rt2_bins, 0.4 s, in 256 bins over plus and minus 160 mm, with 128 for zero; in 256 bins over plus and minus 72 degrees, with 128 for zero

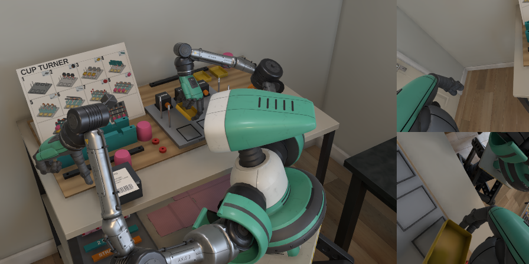R 446 -303 136, 35 8 -94, -88 36 -30, 75, tips 15 0 125, 24 90 125, 6 91 125, -10 42 56, -22 41 51. L 459 347 368, 0 0 -100, -100 0 0, 96, tips 15 12 123, 24 -105 124, 6 -106 125, -10 -40 66, -21 -39 59. Base. Camera -115 932 1064, 31 -73 -61, -92 -38 -1

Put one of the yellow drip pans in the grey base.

0 129 135 91 116 156 103 93 128 128 128 128 128 128 128 128 128 128 128 128 128 128 128 128 128 128 128 128 128 0 128 128 128 128 128 128 128 128 128 128 128 128 128 128 128 128 128 128
